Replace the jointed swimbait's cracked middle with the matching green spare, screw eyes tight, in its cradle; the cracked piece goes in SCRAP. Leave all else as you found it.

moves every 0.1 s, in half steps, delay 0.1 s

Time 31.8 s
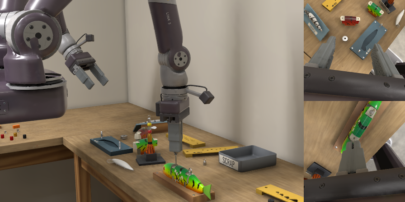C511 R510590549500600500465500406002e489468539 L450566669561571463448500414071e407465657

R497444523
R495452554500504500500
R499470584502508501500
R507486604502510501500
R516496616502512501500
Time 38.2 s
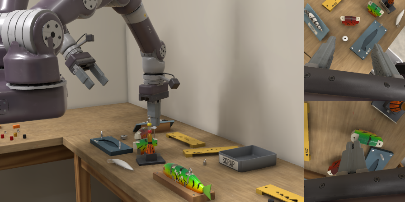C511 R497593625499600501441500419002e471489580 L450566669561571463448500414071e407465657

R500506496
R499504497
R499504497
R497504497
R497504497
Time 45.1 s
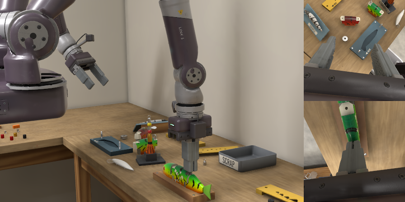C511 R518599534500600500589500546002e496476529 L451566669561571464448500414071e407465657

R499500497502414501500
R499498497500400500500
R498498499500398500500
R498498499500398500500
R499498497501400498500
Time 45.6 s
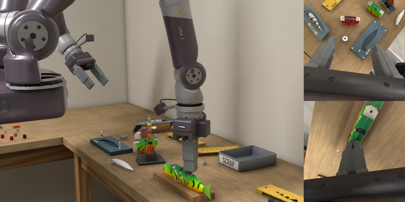C511 R518599534500600500538500593002e496476529 L451566669561571463448500414071e407465657

R499498497501400498500
R499498497500400500500
R499498497500398500500
R499500497500398500500e507498503 Le501500498
R498498499500400500500
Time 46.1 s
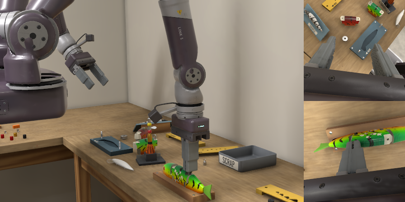C511 R518599534500600500445500584002e496476529 L451566669561571464448500414071e407465657

R500498500500400500500
R499498497500400500500
R499498497501398498500
R499498497501400498500
R499498497500400500500
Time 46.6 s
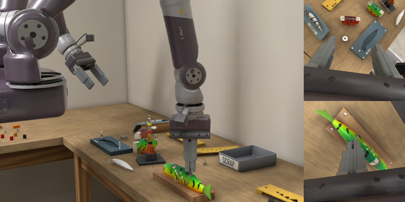C511 R518599534500600500400500503002e497475529 L451566669561571463448500414071e407465657

R499498497500398500500
R498500499500398500500
R500498500501400498500
R499498497501400498500
R499498497500400500500
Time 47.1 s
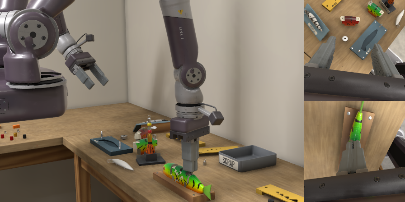C511 R518599534500600500441500419002e496475529 L451566669561571464448500414071e407465657

R499498497500406500500
R498500499500442500500
R498500499500480500500
hold
hold
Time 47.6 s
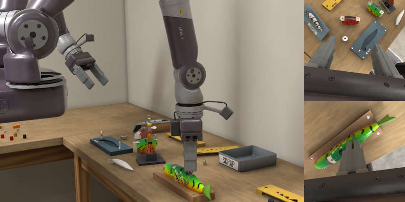C511 R518599534500600500501500400002e496476529 L451566669561571464448500414071e407465657

R499498497500500500520
hold
hold
hold
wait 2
R498500499501508498500
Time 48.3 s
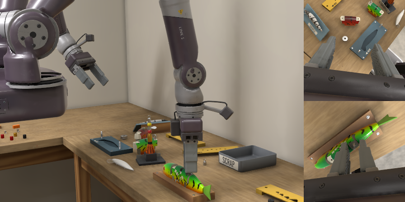C511 R518599534500600500501500400022e496476529 L451566669561571464448500414071e407465657

R498500499501546498500
R499498497502588501500
R499498497502608501500
R499498497500608500500
R498498499499608502500
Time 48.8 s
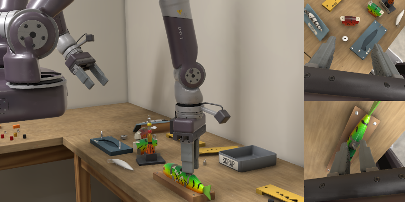C511 R518599534500600501448501415022e496475529 L451566669561571463448500414071e407465657

R500498500499610502500
R501500498500610500500
R499500497500608500500
R496498499500608500500
R498498499500610500500
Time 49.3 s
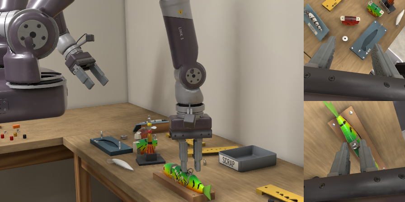C511 R518599534500600500400500502022e496476529 L451566669561571463448500414071e407465657

R499498497500608500500
R499500497500608500500
R499500497500610500500
R498498499500610500500
R498498499500608500500
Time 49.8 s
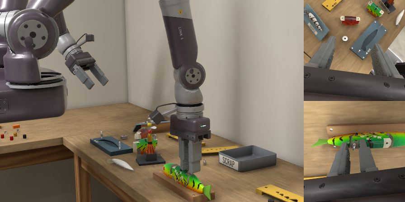C511 R518599534500600500452500588022e496476529 L451566669561571463448500414071e407465657

R498498499500608500500
R499498497500610500500
R499500497502610501500
R499500497502610501500
R499498497500608500500
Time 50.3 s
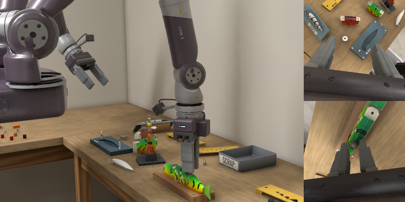C511 R518599534500600500552500585022e496476529 L451566669561571463448500414071e407465657

R498498499500608500500
R498498499500608500500
R498498499500608500500
R499500497500608500500
R499500497500608500500
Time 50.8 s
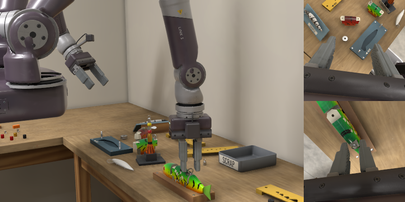C511 R518599534500600500600500497022e496475529 L451566669561571463448500414071e407465657

R501498498500610500500
R498498499500610500500
R498498499500600500500
R498498499500562500500
hold
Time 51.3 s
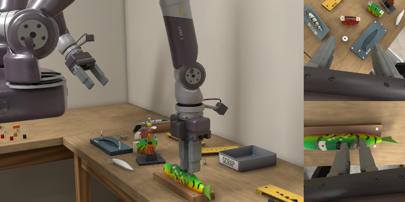C511 R518599534500600501546501411022e496475529 L451566669561571463448500414071e407465657

R499500497
R499500497500500500478
hold
hold
hold
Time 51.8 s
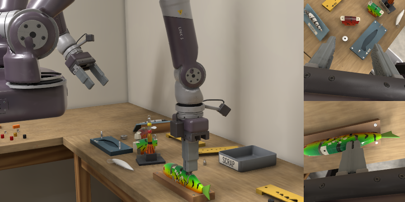C511 R518599534500600501542501409002e496476529 L451566669561571464448500414071e407465657

R499498497500492500500
R499498497500454500500
R498498499500412500500
R498498499501394498500
R501498498501392498500
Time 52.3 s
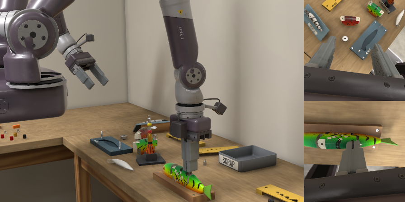C511 R518599534499600500571500429002e496476529 L451566669561571464448500414071e407465657

R501498498500392500500
R499498497500390500500
R498500499500392500500
R498498499500392500500
R499498497500392500500
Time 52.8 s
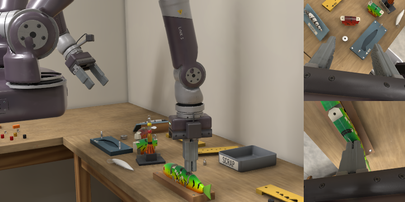C511 R518599534500600500597500525002e496476529 L451566669561571464448500414071e407465657

R499500497500392500500
R499500497500390500500
R498498499500390500500
R498498499500390500500
R499498497500392500500
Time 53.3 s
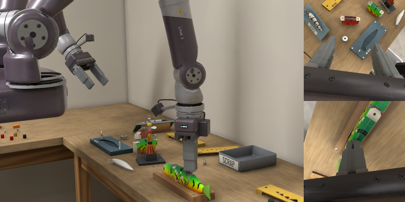C511 R518599534500600500526500597002e496476529 L451566669561571464448500414071e407465657

R499498497500390500500
R499498497500390500500
R498498499500390500500
R498498499500390500500
R499498497500390500500
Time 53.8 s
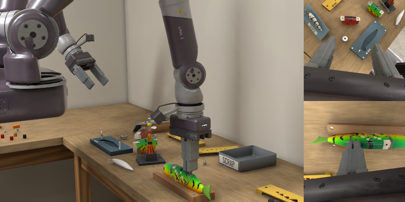C511 R518599534500600500430500571002e496476529 L451566669561571464448500414071e407465657

R499498497500390500500
R499498497500392500500
R498500499500390500500
R498500499502390501500
R499498497502390501500
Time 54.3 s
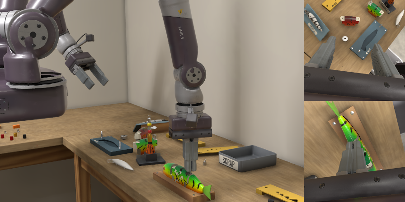C511 R518599534500600500403500475002e496476529 L451566669561571464448500414071e407465657

R499498497501392498500
R499500497501390498500
R498498499500392500500
R500498500500398500500
R501498498502438501500
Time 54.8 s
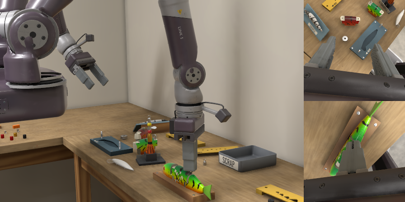C511 R518599534500600500473500404002e496475529 L450566669561571463448500414071e407465657

R499498497502478501500
hold
hold
R499500497500500500520
hold
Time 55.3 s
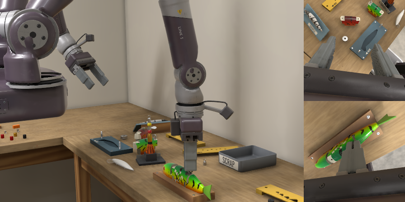C511 R518599534500600500501500400003e496476529 L451566669561571464448500414071e407465657

hold
R498498499
R498498499500508500500
R498498499500548500500
R499498497500588500500
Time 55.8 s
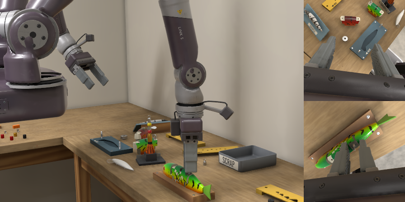C511 R518599534500600500494500400022e496476529 L451566669561571463448500414071e407465657

R499498497500604500500
R499500497498610499500
R498500499498610499500
R498498499500610500500
R499498497500608500500
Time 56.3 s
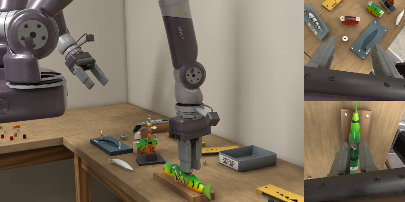C511 R518599534500600500412500452022e496475529 L451566669561571464448500414071e407465657

R499500497500610500500
R498500499500608500500
R500498500500608500500
R501498498500610500500
R499498497500610500500
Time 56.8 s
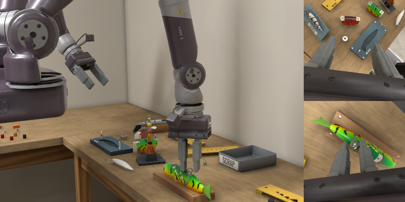C511 R518599534500600500409500542022e496476529 L451566669561571464448500414071e407465657

R499498497500610500500
R498498499500608500500
R498500499500608500500
R499500497500610500500
R499498497500610500500
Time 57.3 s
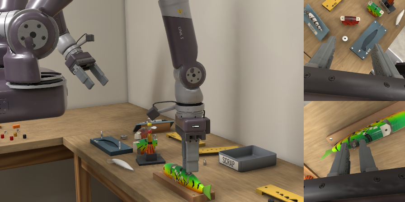C511 R518599534500600500502500600022e496476529 L451566669561571464448500414071e407465657

R498498499500608500500
R498500499500608500500
R497500497500610500500
R497498497500608500500
R498498499501610498500
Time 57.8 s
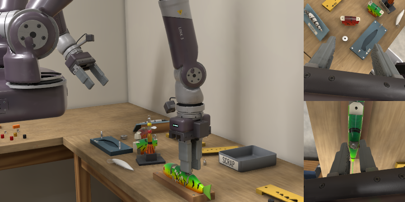C511 R518599534500600500582500557022e496476529 L451566669561571463448500414071e407465657

R498500499501608498500
R499500497500610500500
R499498497500608500500
R498498499500608500500
R498498499500610500500
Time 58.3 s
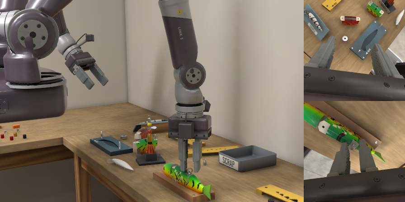C511 R518599534500600500591500458022e495476529 L451566669561571463448500414071e407465657

R499500497500602500500
R499500497500562500500
R499498497500522500500
hold
R498498499500500500478
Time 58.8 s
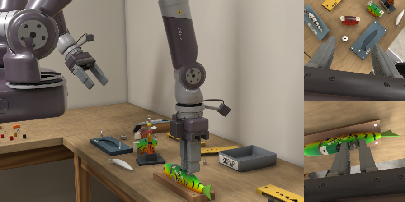C511 R518599534500600500542500409022e495476529 L451566669561571464448500414071e407465657

hold
hold
hold
R499500497500492500500
R499500497500452500500
